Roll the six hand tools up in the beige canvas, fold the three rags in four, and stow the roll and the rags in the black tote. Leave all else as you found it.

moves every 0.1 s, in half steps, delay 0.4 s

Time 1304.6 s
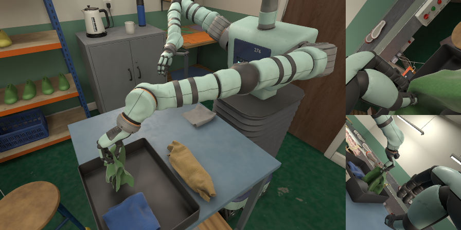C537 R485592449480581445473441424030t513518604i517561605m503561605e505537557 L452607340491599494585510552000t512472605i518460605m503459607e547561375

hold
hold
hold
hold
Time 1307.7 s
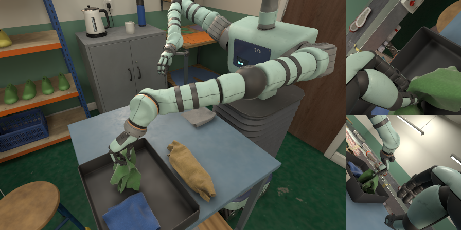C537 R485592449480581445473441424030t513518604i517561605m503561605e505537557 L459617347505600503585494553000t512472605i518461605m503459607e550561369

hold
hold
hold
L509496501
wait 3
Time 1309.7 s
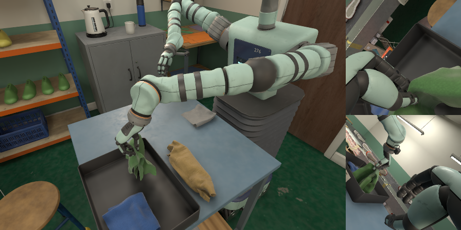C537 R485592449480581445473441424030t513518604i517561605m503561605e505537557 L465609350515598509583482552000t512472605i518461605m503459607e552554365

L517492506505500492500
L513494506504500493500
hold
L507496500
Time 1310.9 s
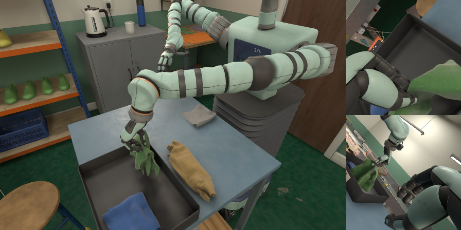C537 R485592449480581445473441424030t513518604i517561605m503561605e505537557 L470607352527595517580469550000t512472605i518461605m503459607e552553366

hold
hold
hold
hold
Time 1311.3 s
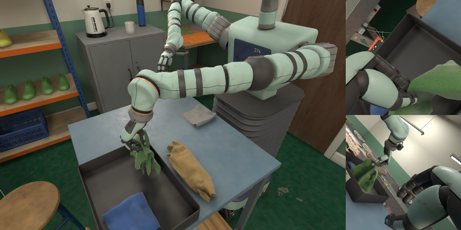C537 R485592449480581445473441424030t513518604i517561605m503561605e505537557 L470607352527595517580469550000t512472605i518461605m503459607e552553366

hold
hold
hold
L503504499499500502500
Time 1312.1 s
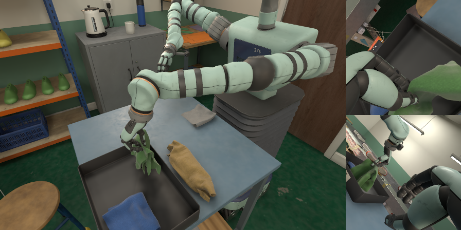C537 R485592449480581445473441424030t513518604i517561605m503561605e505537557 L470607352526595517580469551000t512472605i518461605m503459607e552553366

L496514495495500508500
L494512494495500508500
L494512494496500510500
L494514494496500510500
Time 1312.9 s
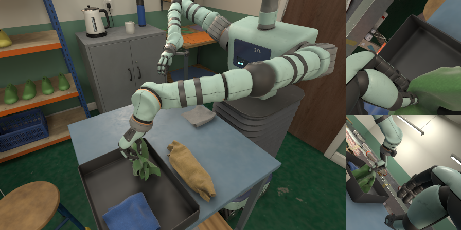C537 R485592449480581445473441424030t513518604i517561605m503561605e505537557 L466615350516598511583480552000t512472605i518461605m503459607e552557365

L496508495496500507500
hold
hold
hold
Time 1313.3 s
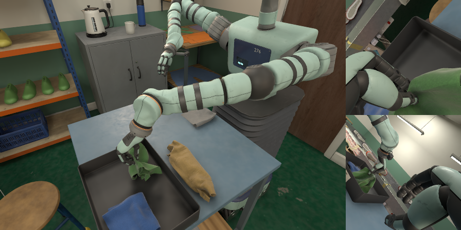C537 R485592449480581445473441424030t513518604i517561605m503561605e505537557 L464619348510599506584488553000t512472605i518461605m503459607e553559365

hold
hold
hold
L501500498498500503500
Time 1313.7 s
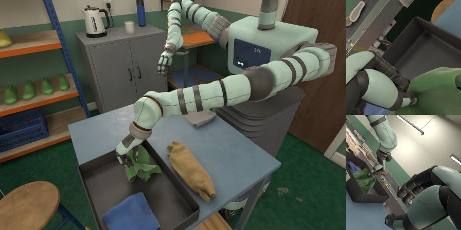C537 R485592449480581445473441424030t513518604i517561605m503561605e505537557 L463620348508600505584491553000t512472605i518461605m503459607e552560365

L498504496496500507500
L496506495496500507500
L495506497495500508500
L495506497494500510500
L496508495494500510500
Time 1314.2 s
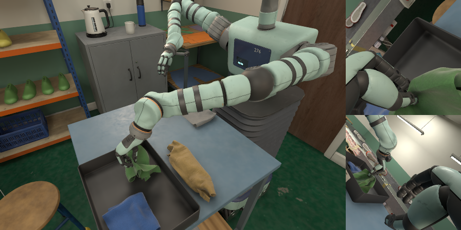C537 R485592449480581445473441424030t513518604i517561605m503561605e505537557 L462620347506600504585493553000t512472605i518461605m503459607e552560365

L496508495495500508500
L493508496495500508500
L493508496494500510500
L495508497495500511500
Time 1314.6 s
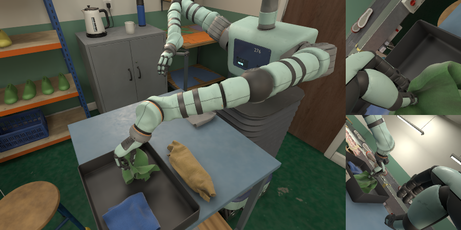C537 R485592449480581445473441424030t513518604i517561605m503561605e505537557 L460622346500600499585500553000t512472605i518461605m503459607e552561365

L496506495495500511500
L496506495495500508500
L495506497495500508500
L495506497495500508500
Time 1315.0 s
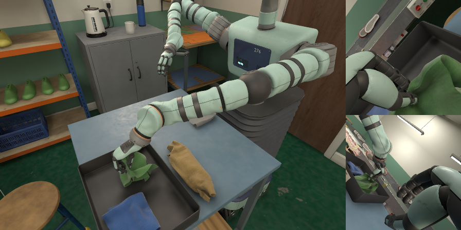C537 R485592449480581445473441424030t513518604i517561605m503561605e505537557 L457625345493600495584508553000t512472605i518460605m503459607e552563365

L498506496495500508500e494508513
L498506496495500508500
L496504495495500508500
L498506496495500508500
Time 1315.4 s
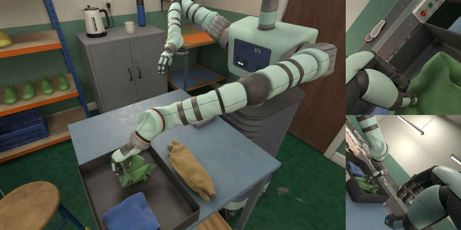C537 R485592449480581445473441424030t513518604i517561605m503561605e505537557 L455627344486599492584516552000t512472605i518460605m503459607e552565366

L498504496495500508500
L498504496496500507500
L498504496496500507500
L498504496495500508500
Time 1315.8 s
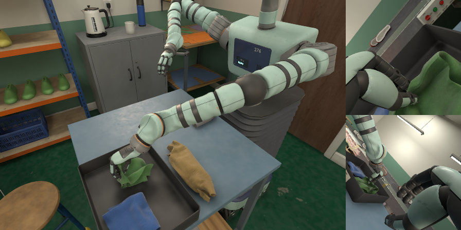C537 R485592449480581445473441424030t513518604i517561605m503561605e505536557 L453629343481597487582523552000t512472605i518461605m503459607e551566368

L498504496495500508500
L499504497496500507500
hold
hold
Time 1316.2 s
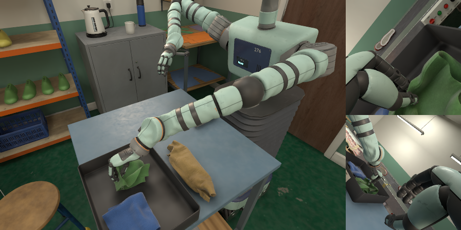C537 R485592449480581445473441424030t513518604i517561605m503561605e505536557 L451631341475596484581529551000t512472605i518461605m503459607e550569370

hold
hold
hold
L504500500
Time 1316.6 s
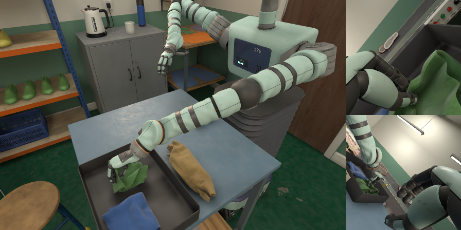C537 R485592449480581445473441424030t513518604i517561605m503561605e505536557 L450632341472594482580533550000t512472605i518461605m503459607e550572371

L504504498
L504508498
L506508499
L504506500
L504506500
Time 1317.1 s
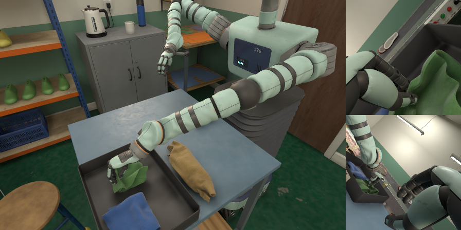C537 R485591449480581445473441424030t513518604i517561605m503561605e505536557 L450632341472594482580533550000t512472605i518461605m503459607e550572372

hold
hold
L507496500
hold
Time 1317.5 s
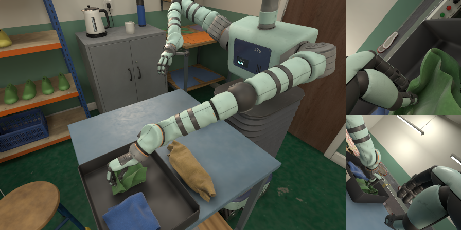C537 R485591449480581445473441424030t513518604i517561605m503561605e505536557 L449635340472594482580533550000t512472605i518461605m503459607e549577375

hold
hold
hold
hold
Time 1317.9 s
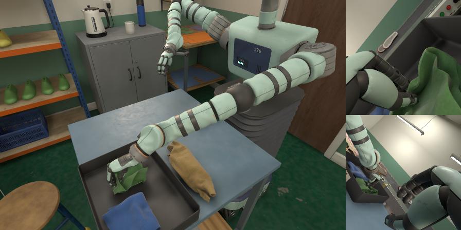C537 R485592449480581445473441424030t513518604i517561605m503561605e505536557 L449635340472594482580533550000t512472605i518460605m503459607e549579377

L508496503
hold
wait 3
L506494501t502477491i498512494m501508495
L506492501t501489496i499500499m500498498
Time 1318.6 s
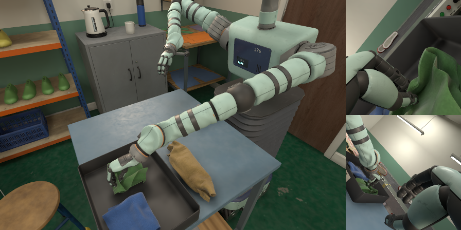C537 R485591449480581445473441424030t513518604i517561605m503561605e505536557 L449635340472594482580533550000t512472605i518460605m503459607e549578376

Lt501504499i500485501m501487500
L509492501t500511500i500481501m500484500
L509492501t500514500i500480500m501485499
L507492500t500509500i500489500m501490499
L506492501i500496500
Lt500501500m500498500
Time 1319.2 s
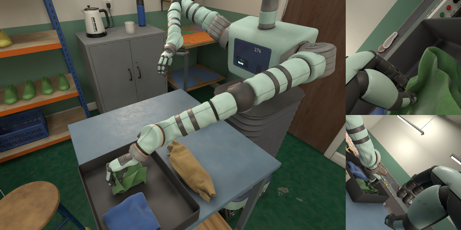C537 R485592449480581445473441424030t513518604i517561605m503561605e505536557 L449635340472594482580533550008t513472604i518452605m503451606e549577375

L508492503i500501500
hold
L507494500
hold
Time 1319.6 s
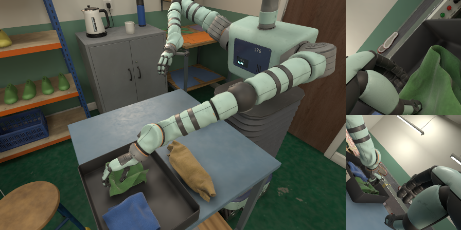C537 R485592449480581445473441424030t513518604i517561605m503561605e505536557 L449634340472594482580534550032t513483604i518438606m504439605e549577375

hold
hold
hold
L510486504
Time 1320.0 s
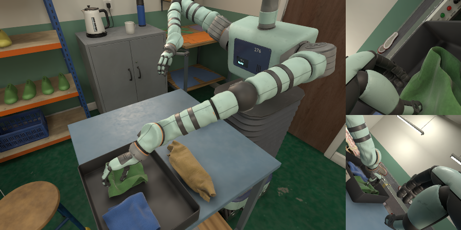C537 R485591449480581445473441424030t513518604i517561605m503561605e505536557 L449634340472594482580534550032t513483605i518438606m503438605e549576374

L512478503503500499500
L515472502504500498500
L517470503502500497500
L518468502502500497500
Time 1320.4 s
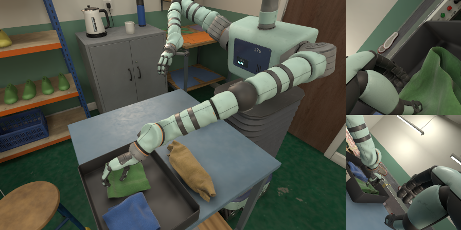C537 R485592449480581445473441424030t513518604i517561605m503561605e505536557 L449634340472594482580534550032t513483605i518438606m503438605e549576374

L521470501502502497500
L524468499503504495500e512458477
L528464496504504493500e516456475
L533464497504504493500e520460472
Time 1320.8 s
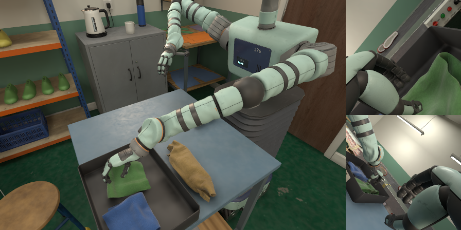C537 R485591449480581444473441424030t513518604i517561605m503561605e505536557 L451628341474595483581531550032t513483605i518438606m503438605e551566367

L534464495504504493500
L534466495504506493500
L531468496504506493500
L524474496503504495500
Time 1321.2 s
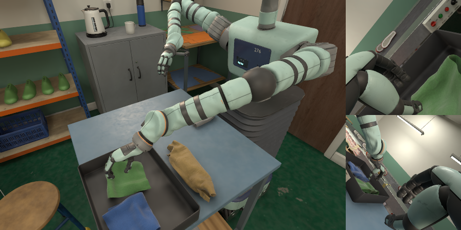C537 R485592449480581445473441424030t513518604i517561605m503561605e505537557 L455622340477596485583528549032t513483605i518438606m503438605e554559362

L518480497502502497500
L513490498
hold
L504496500
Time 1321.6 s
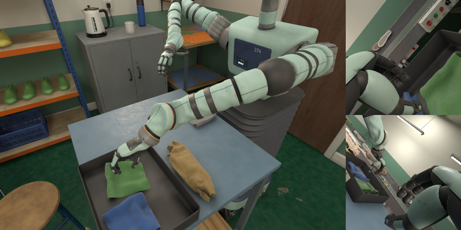C537 R485591449480581444473441424030t513518604i517561605m503561605e505537557 L462616339481598489586522546032t513483605i518439606m503438605e560550356

hold
hold
L503498502500504500500
L504500505500510500500
L505502508497514501500
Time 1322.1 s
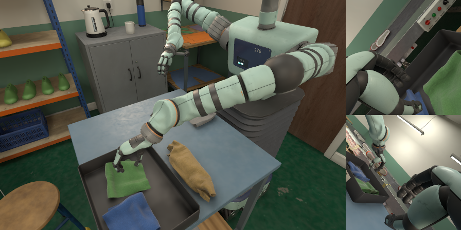C537 R485592449480581445473441424030t513518604i517561605m503561605e505537557 L464613339482598490586520546032t513483605i518438606m503438605e562548355

L505504510496518502500
L504506512496522502500
L504506512497522501500
L505506515497524501500
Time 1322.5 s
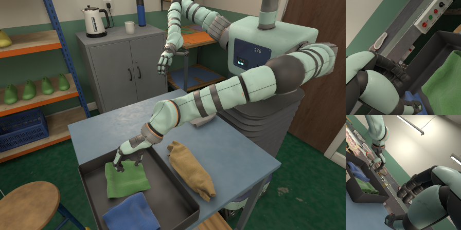C537 R485591449480581445473441424030t513518604i517561605m503561605e505537557 L464614340482598491589520541032t513483605i518438606m503438605e562548354

L505506515496524502500
L506506513496522502500
L506504513496522502500
L505504515494524501500
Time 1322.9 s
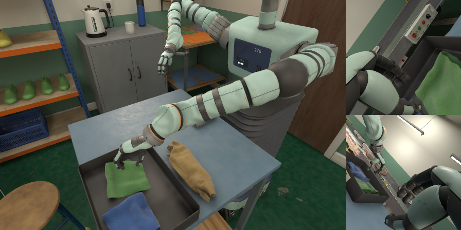C537 R485591449480581445473441424030t513518604i517561605m503561605e505537557 L464616342480598491594522526032t513483605i518438606m503438605e563550352

L507506516496524500500
L507506516497524501500
L506506513497524501500
L504506512496524502500
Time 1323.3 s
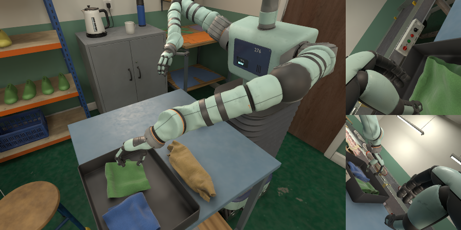C537 R485591449480581445473441424030t513518604i517561605m503561605e505537557 L464617345477597491597524508032t513483605i518439606m503438605e565552351

L506506513496524502500
L506504513494524501500
L506504513494524501500
L505506515496524502500
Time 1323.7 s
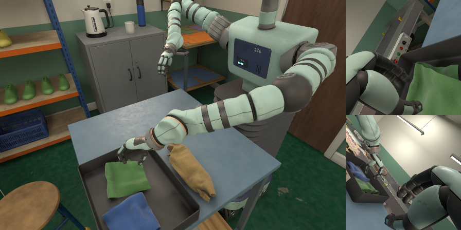C537 R485591449480581445473441424030t513518604i517561605m503561605e505537557 L464619348476597493597524489032t513483605i518438606m503438605e567557349

L505506515496524502500
L503506514494524501500
L503506514494524501500
L504504512497524501500
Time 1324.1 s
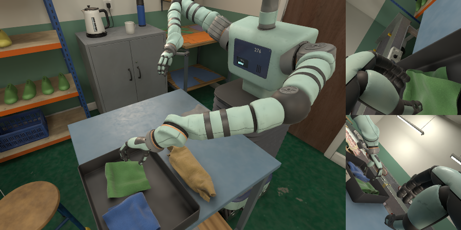C537 R485591449480581445473441424030t513518604i517561605m503561605e505537557 L465621351474596494593524471032t513483605i518439606m503438605e568566347

L506506513497524501500
L505506515496522502500
L503506514494522501500
L504504512494524501500
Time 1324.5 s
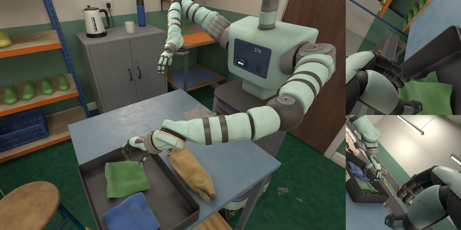C537 R485591449480581445473441424030t513518604i517561605m503561605e505537557 L465623354472596496586523454032t513483605i518438606m503438605e568572349

L506504513497524501500
L503504514497522501500
L503504511494518501500
L505502508497514501500
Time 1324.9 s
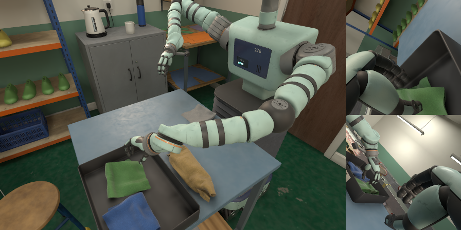C537 R485591449480581445473441424030t513518604i517561605m503561605e505537557 L465625357471596498576522438032t513483605i518438606m503438605e566577352

L506500506498510499500
L505498503
hold
hold
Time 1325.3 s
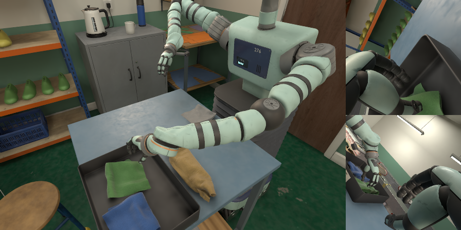C537 R485592449480581445473441424030t513518604i517561605m503561605e505537557 L465627360470595501564521426032t513483605i518438606m503438605e561579357

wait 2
L502496501
hold
L503496499
hold
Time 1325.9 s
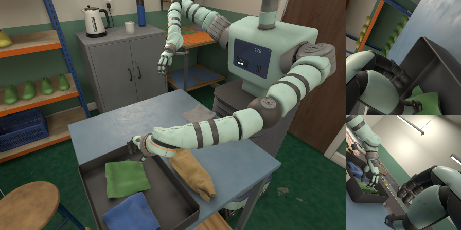C537 R485591449480581445473441424030t513518604i517561605m503561605e505537557 L465627360471596501563520425032t513483605i518439606m503438605e560579358

hold
L504500500498500499500
L503504502495500497500
L503508502493500493500
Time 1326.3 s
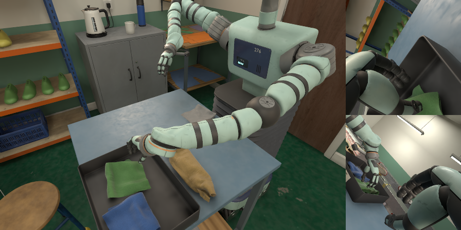C537 R485592449480581445473441424030t513518604i517561605m503561605e505537557 L465627360471596501563520425032t513483605i518438606m503438605e560579358

L505510503491500492500
L505512503491500492500
L503510502492500490500
L503510502494500491500
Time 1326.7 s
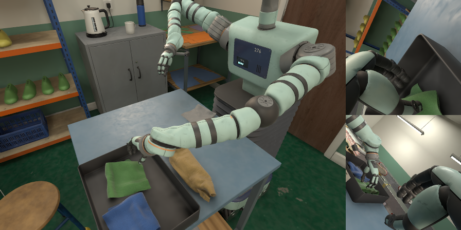C537 R485591449480581445473441424030t513518604i517561605m503561605e505537557 L464628360472596498563517424032t513483605i518439606m503438605e559579359

L505510503494500494500
L506510501495500497500
L506508501
L506508501
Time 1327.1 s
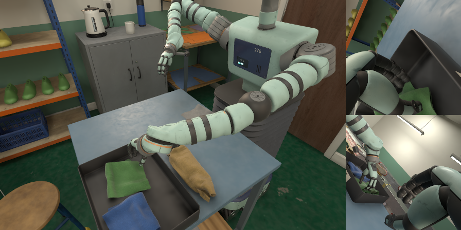C537 R485591449480581445473441424030t513518604i517561605m503561605e505537557 L464632360479598492564508423032t513483605i518439606m503438605e556578364

L506510501
L505510503e478500538
L508506503e478498543
L508500503e487498525
